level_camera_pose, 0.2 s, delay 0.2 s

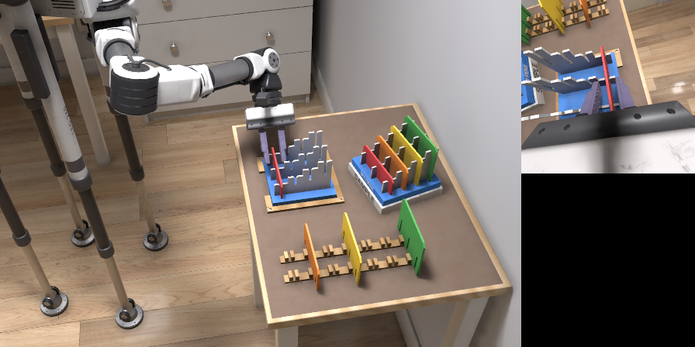R 1 1015 1034, 11 71 -70, -99 0 -15, 28. Base. Camera 1881, -2 72 70, 100 3 0
R500754508511571430401500485028 B500500500

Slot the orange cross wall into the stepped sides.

R502745503510570429401499485028
